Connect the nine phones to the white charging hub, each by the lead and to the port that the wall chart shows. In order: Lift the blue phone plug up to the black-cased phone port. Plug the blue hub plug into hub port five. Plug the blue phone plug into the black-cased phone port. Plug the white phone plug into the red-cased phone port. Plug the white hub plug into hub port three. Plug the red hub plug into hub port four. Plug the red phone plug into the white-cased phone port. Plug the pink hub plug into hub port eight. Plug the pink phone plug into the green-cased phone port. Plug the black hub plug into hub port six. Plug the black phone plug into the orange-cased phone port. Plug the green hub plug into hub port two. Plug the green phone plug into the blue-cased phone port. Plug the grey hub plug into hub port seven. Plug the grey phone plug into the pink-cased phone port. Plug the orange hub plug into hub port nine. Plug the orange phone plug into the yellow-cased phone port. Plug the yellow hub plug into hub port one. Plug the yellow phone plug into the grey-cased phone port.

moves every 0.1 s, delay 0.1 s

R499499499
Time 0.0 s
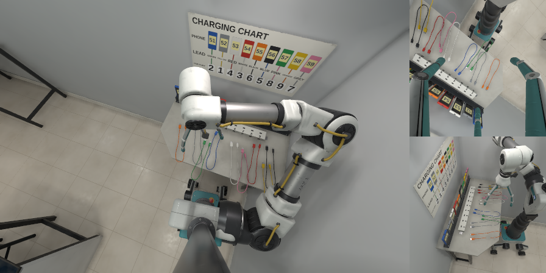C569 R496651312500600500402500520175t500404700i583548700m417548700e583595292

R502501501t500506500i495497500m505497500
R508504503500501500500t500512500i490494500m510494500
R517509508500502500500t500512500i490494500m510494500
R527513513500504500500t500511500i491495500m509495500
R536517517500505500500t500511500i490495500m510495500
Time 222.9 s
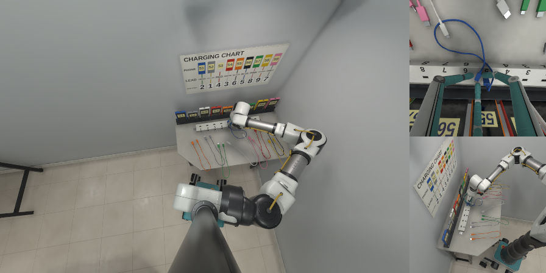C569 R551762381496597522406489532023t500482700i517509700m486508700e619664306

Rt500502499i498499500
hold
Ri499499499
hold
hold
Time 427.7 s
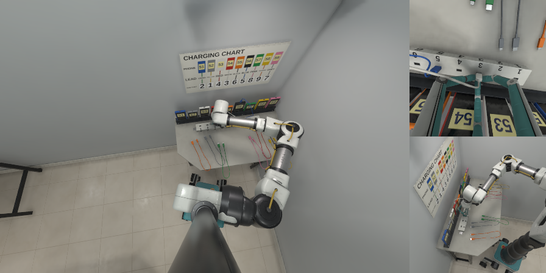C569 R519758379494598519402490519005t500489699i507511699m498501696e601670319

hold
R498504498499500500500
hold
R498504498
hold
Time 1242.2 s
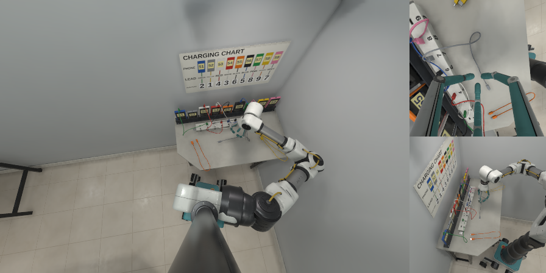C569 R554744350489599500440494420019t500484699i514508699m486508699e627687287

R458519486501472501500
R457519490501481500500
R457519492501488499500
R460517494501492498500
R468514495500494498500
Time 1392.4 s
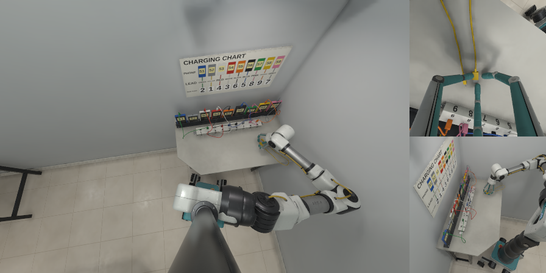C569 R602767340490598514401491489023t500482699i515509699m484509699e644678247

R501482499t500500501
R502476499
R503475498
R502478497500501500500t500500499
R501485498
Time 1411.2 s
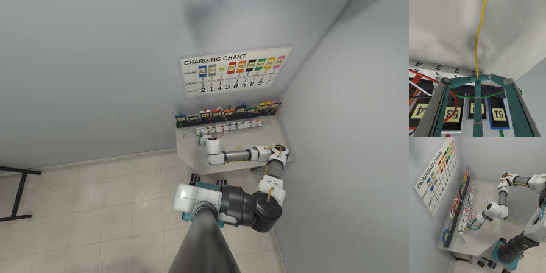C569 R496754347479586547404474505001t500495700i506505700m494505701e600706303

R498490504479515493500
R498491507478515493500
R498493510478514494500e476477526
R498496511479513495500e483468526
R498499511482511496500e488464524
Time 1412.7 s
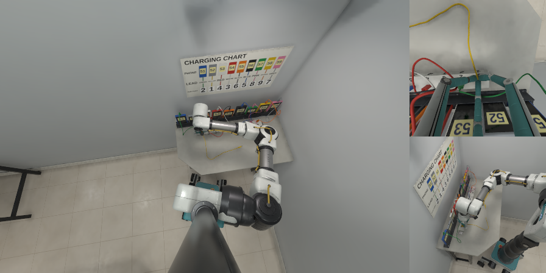C569 R496752358500600503409499542001t500495700i506505700m494505701e581689323

R498496506
R498497505
R498498506
R498499506
R498500505
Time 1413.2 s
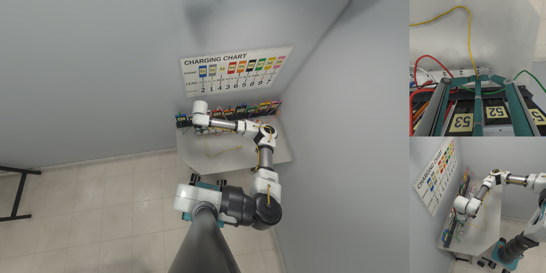C569 R495750361500600503409499542001t500495700i506505700m494505701e579687324

hold
hold
hold
hold
hold
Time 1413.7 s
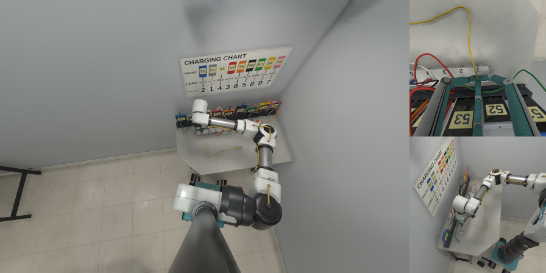C569 R495750362500600503409499542001t500495700i506505700m494505701e579687324

hold
hold
hold
hold
hold
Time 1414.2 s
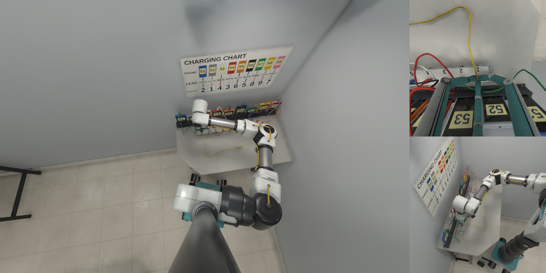C569 R495750362500600504409499542001t500495700i506505700m494505701e579687324

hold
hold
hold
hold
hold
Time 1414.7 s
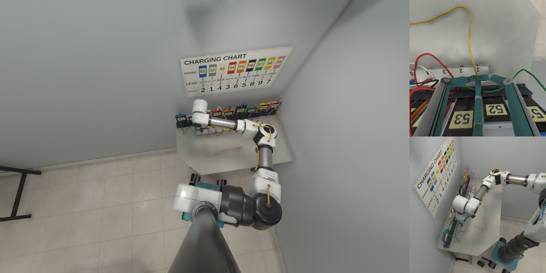C569 R495750362500600504409499542001t500495700i506505700m494505701e579687324

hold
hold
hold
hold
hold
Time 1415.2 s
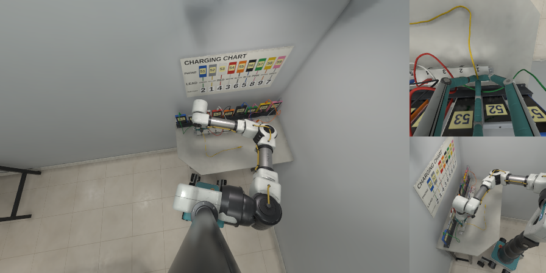C569 R495750362500600504409499542001t500495700i506505700m494505701e579687324

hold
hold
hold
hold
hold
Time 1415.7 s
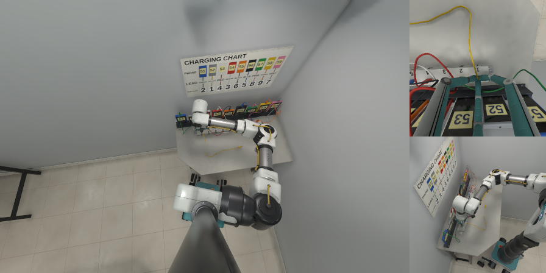C569 R495750362500600504409499542001t500495700i506505700m494505701e579687324

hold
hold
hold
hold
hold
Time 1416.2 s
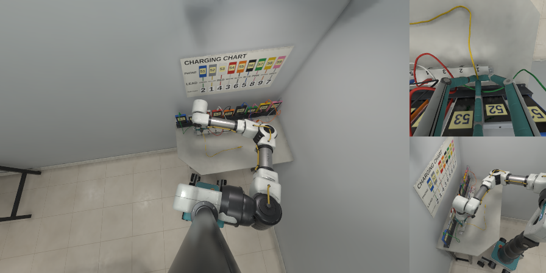C569 R495750362500600504409499542001t500495700i506505700m494505701e579687324

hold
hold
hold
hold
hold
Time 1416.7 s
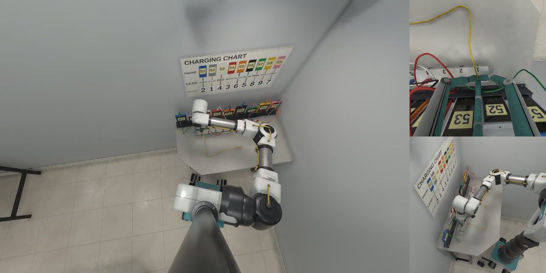C569 R495750362500600504409499542001t500495700i506504700m494505701e579687324

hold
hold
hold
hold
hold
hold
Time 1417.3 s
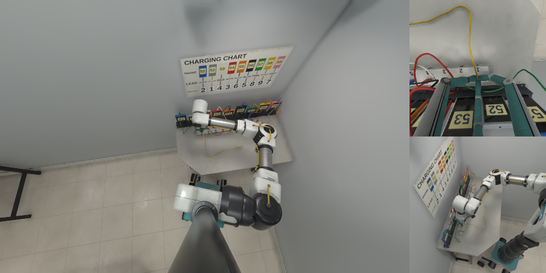C569 R495750362500600504409499542001t500495700i506504700m494505701e579687324

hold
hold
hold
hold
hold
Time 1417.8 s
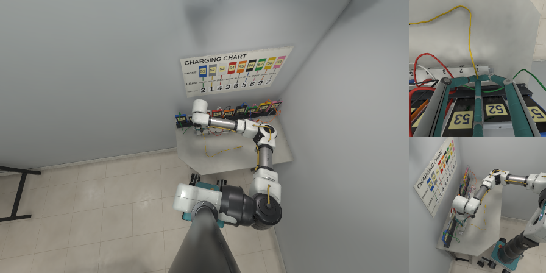C569 R495750362500600504409499542001t500495700i506504700m494505701e579687324

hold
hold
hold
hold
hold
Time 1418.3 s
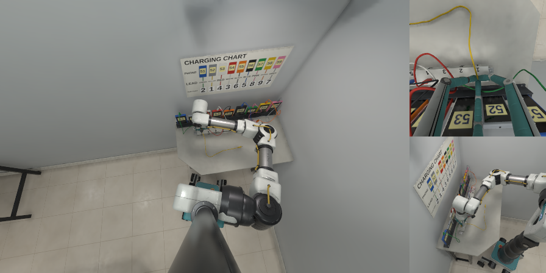C569 R495750362500600504409499542001t500495700i506504700m494505701e579687324

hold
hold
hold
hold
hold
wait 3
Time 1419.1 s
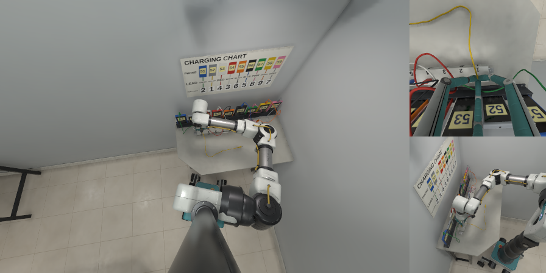C569 R495750362500600504409499542001t500495700i506504700m494505701e579687324

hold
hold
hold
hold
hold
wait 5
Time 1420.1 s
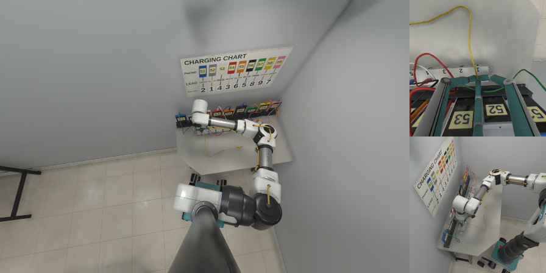C569 R495750362500600504409499542001t500495700i506504700m494505701e579687324

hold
R499501498505501501500
R499502497511501501500
R500502495516500501500
R500502494518500501500
R500502495518500501500
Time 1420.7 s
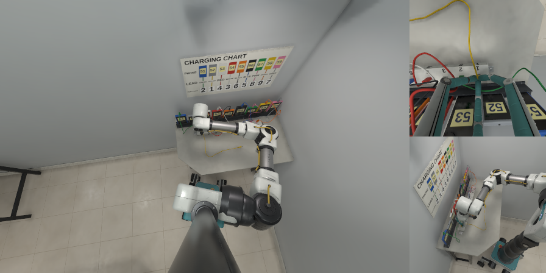C569 R495750362499599514410493542001t500495700i506504700m494505701e582688322

R499503495517500502500
R499502496
R499501497506500501500
R499500499502500500500
hold
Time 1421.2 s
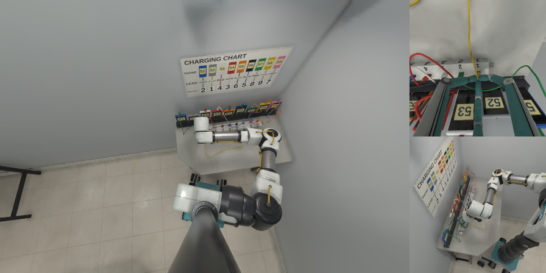C569 R495750362497594533410483540001t500495700i506504700m494505701e586692320

hold
hold
hold
hold
hold
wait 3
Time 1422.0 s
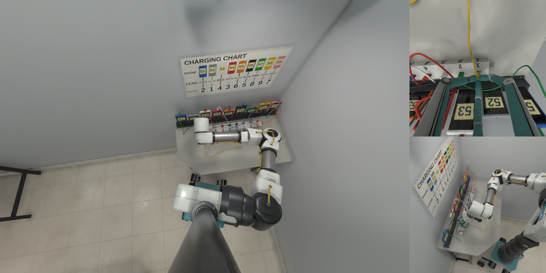C569 R495750362497594534410483539001t500495700i506505700m494505701e586692319

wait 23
R498497498498502500500
R497494496496504500500
R495493491493509500500
R493493486490514500500
R490495481488518501500e483498507
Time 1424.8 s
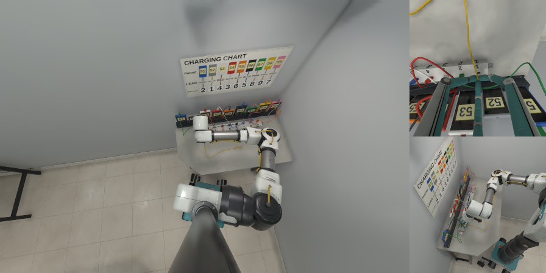C569 R494749359499596529412485546001t500495700i506504700m494504701e584691320

R489496478487521501500e486488510
R488499478486522502500e490478512
R489502480485522503500e492483509
R490507484486519503500e494495504
R491511488488515503500
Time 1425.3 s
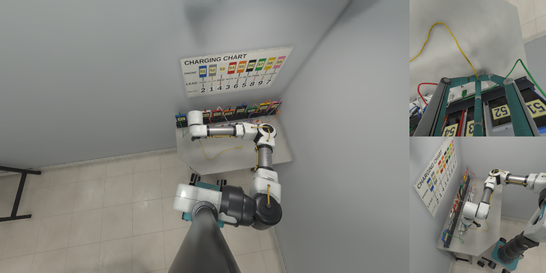C569 R490749349502600507434496575001t500495700i506504700m494505701e578687324

R494512495492509502500
R497511502
R500507509
R502503513
R502500516
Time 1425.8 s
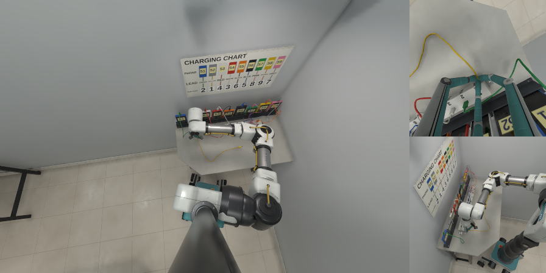C569 R489753349500600499440501580001t500495700i506504700m494505701e577689323

R503498517
R503498515
R504497514
R504496511
R503495509
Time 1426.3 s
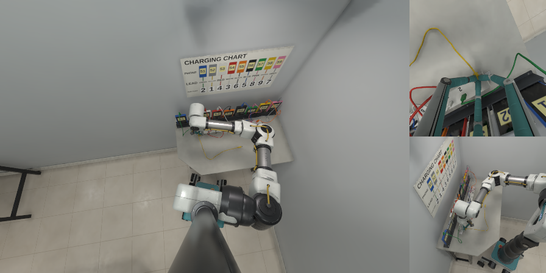C569 R491753356500600499440501580001t500495700i506504700m494505701e576688324

R502495507
R501495505
R501496505
R501497505
R502498506
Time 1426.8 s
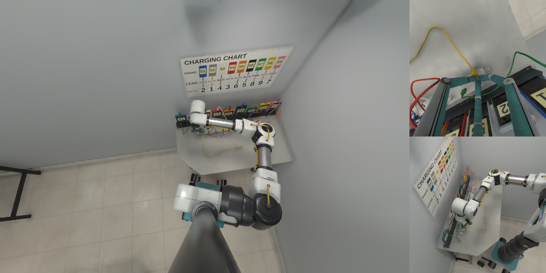C569 R492751359500600500440500580001t500495700i506504700m494505701e577686324

R502499507
R502499506
R501499505
hold
hold
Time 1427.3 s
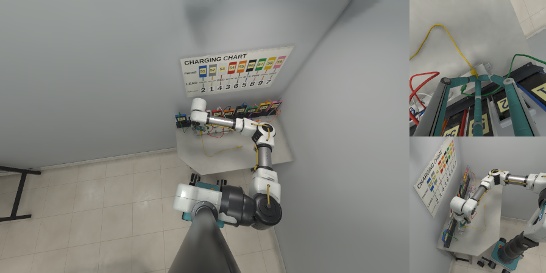C569 R493751362500600500440500580001t500495700i506504700m494505701e577686325

hold
hold
hold
R499499501
R498499503
R498499505
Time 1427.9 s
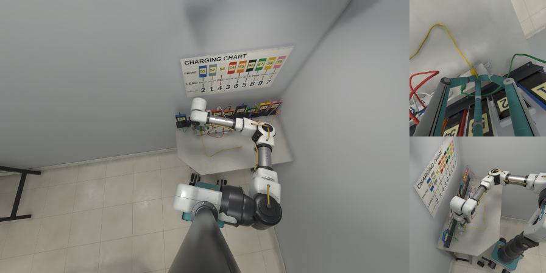C569 R493751362500600500440500580001t500495700i506504700m494505701e577686325

R497499506
R497498507
R497498507
R498498507
R498499505
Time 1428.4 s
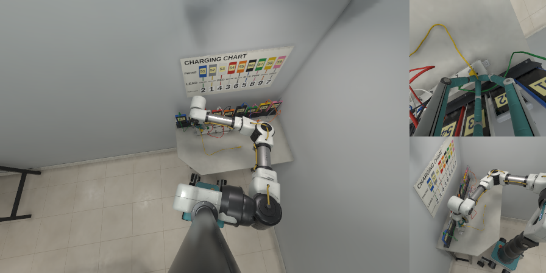C569 R493751365500600500440501580001t500495700i506504700m494505701e575685325

R498499503
hold
hold
hold
hold
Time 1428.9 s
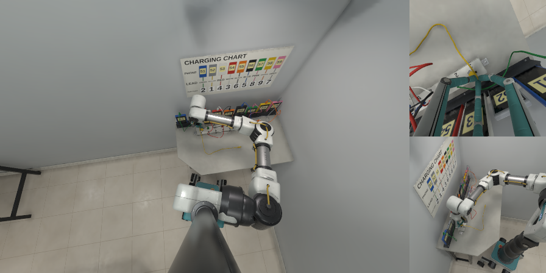C569 R492751366500600500440500580001t500495700i506504700m494505701e574685326

R499496497501498500500
R500493493502496499500
R501491489503492499500
R502491485503489499500
R504494479502483499500
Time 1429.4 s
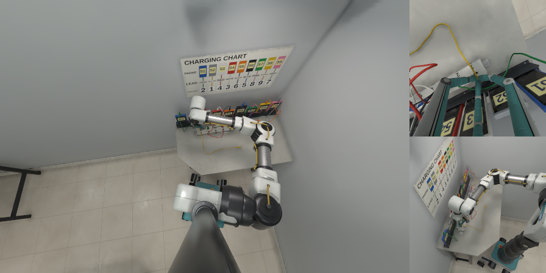C569 R493748364501600503434499575001t500495700i506504700m494505701e576684325

R506496472501479499500
R507499468499476500500
R507501468498476500500
R506504471497478500500
R505507474497482499500e512499496
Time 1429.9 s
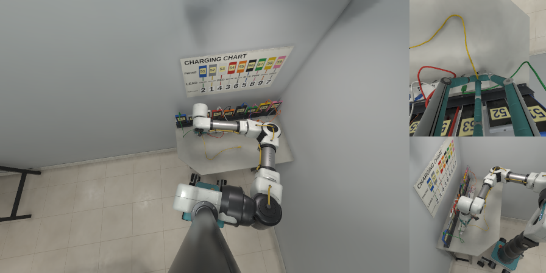C569 R496748352500600503413499549001t500495700i506504700m494504701e583684323

R503511481497488500500
R501513490498494500500
R499511502
R497507511
R496502518
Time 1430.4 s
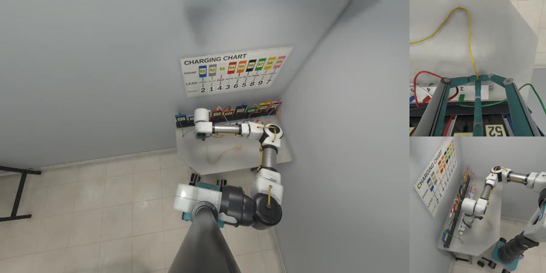C569 R497753348500600500408500539001t500495700i506505700m494504701e585685322

R496500520
R496498518
R496498515
R496497512
R497496511501500500500
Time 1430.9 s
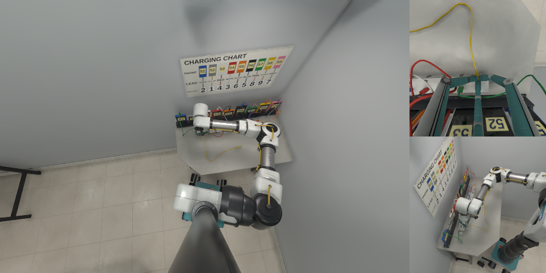C569 R496753355500600500408500539001t500495700i506505700m494504701e582684324

R498495509502500500500
R498495508503500500500
R498495506503500500500
R497496506503500500500
R497497506
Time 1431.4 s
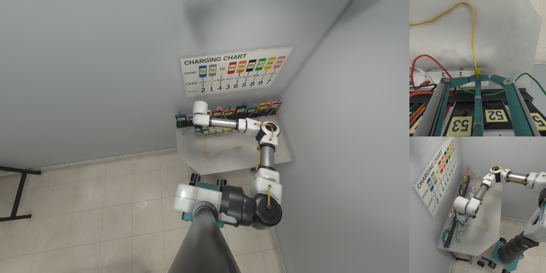C569 R495752359500600502408499539001t500495700i506505700m494504701e581683324

R498498506502500500500
R498498506
R498498506502500500500
hold
hold
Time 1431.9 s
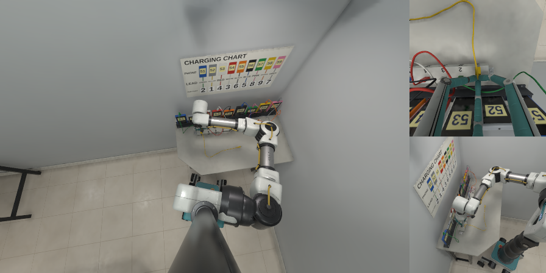C569 R495751363500600505408498539001t500495700i506505700m494504701e580682325

hold
hold
R499499500501500500500
R499498501502500500500
R499497503503500500500
R498497503
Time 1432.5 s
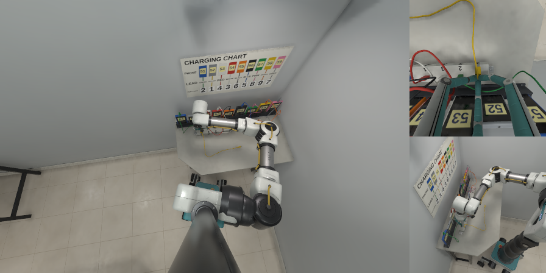C569 R495751363499600507408497539001t500495700i506505700m494504701e580682325

R498497504
R498498504
hold
hold
hold
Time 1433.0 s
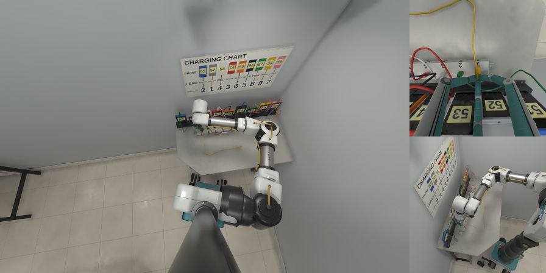C569 R494750365499600508408496539001t500495700i506505700m494504701e580681325

hold
hold
hold
R498499500502499500500
R498499501503499501500
R498499502504498501500
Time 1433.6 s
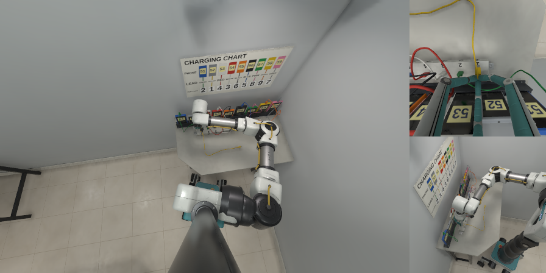C569 R494750365499600509408496539001t500495700i506505700m494504701e580681325

R498499503504499501500
R498499504503499500500
R498499504
R498498504
R498498503
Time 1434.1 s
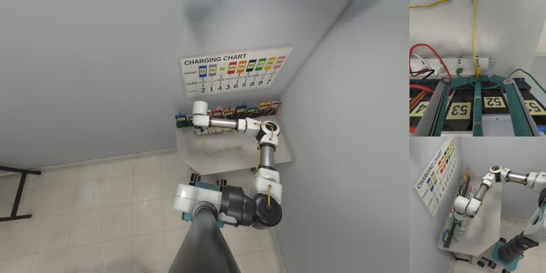C569 R494750367498599513407493537001t500495700i506505700m494504701e581682325

hold
R499499500
hold
hold
hold
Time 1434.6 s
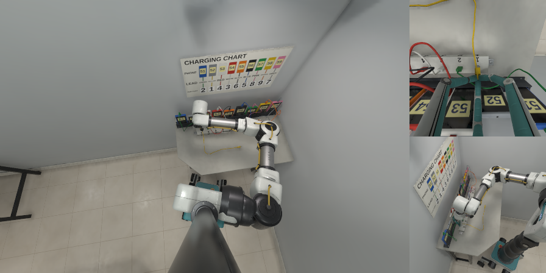C569 R494750368498599513407493537001t500495700i506505700m494504701e580681325

R499499499501500503500
R500499499501500505500
R501500499502499508500
R502500499502499509500
R501501499502499510500
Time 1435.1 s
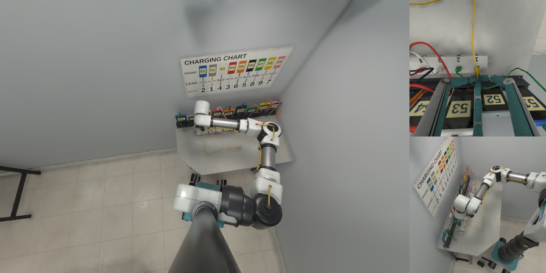C569 R494749368493599514408488537001t500495700i506505700m494504701e583683323

R501500499501500510500
R501500499501499510500
R501500499502499510500
R501500499502499509500
R500500499502500508500
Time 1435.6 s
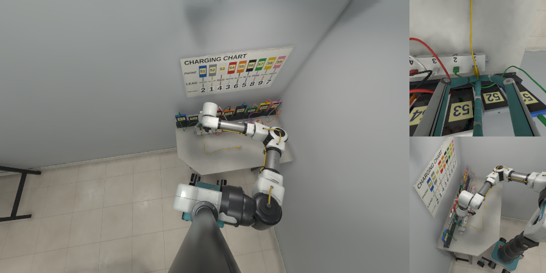C569 R494750368479596517410474535001t500495700i506505700m494504701e592687318

R499499500501500505500
R498500501
hold
hold
hold
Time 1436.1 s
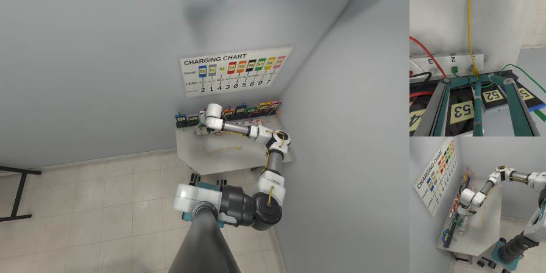C569 R493750369472594518412467535001t500495700i506505700m494504701e595689316

hold
hold
R499499499500500499500
R499499498499500498500
R499499497498500496500
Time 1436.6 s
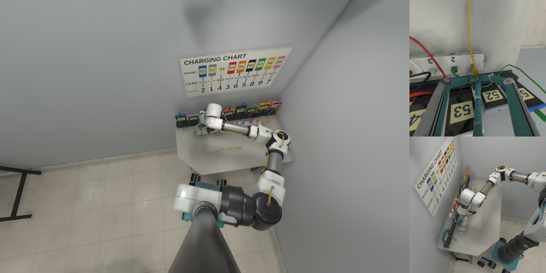C569 R493750369472594518412467535001t500495700i506505700m494504701e595689316

R499500497497500495500
R498500496497500494500
R498500496496500494500
R499500496496500493500
R499500497496500494500
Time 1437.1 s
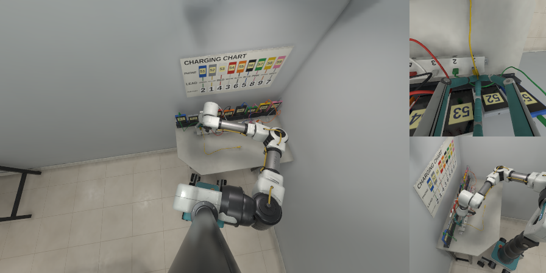C569 R493750367479597514410475536001t500495700i506505700m494504701e592687318

R498500496496500494500
R499500496495500494500
R498500496495500493500
R498501497495500493500e488490508
R498501497496500494500
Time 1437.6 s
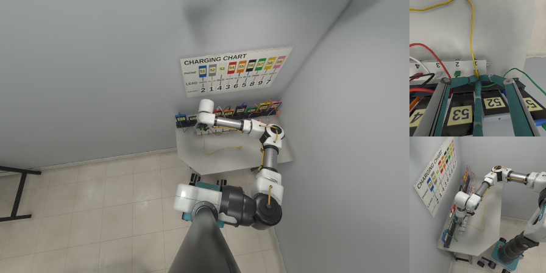C569 R494750366488599507408486537001t500495700i506505700m494505700e586684322

R499502497496500495500
R500502498497500496500
R499499500501500501500
hold
hold
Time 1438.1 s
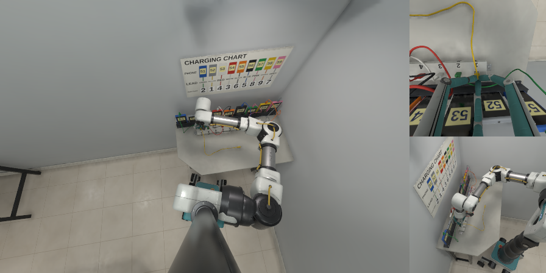C569 R494750365492600504408491538001t500495700i506505700m494505700e583682324

hold
hold
hold
R499501499500501499500
R499501498499502498500
R499502498499502498500
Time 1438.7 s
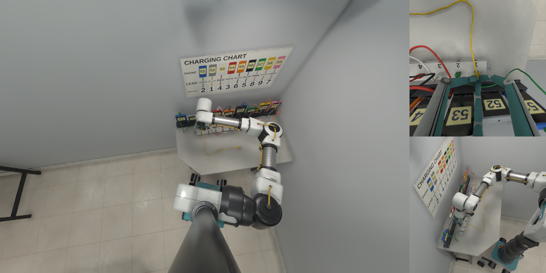C569 R494750365491599505408490538001t500495700i506505700m494505700e584682324

R499502498499503497500
R500503498499503497500
R500503497499504496500
R500503498499503497500
R500503498499503497500
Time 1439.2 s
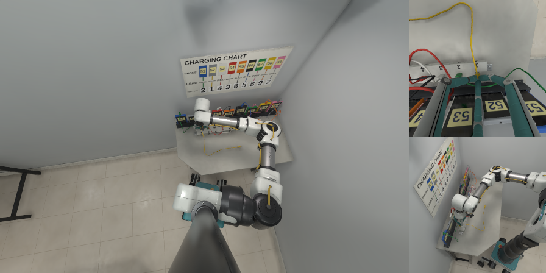C569 R494750365496600504410494542001t500495700i506505700m494505700e582682325

hold
hold
R500503499499500499500
Ri485490494
hold
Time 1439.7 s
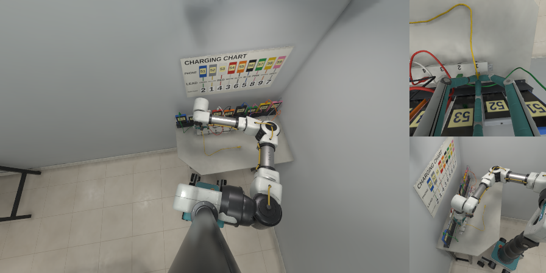C569 R495751365498600504410496544001t500495700i506505700m494505700e580681325

hold
Rt500519492i480487490m521486490
Rt500521492i477485489m524485489
R499504498
hold
R500504498t500521491
R501504498m524484488
R500504499
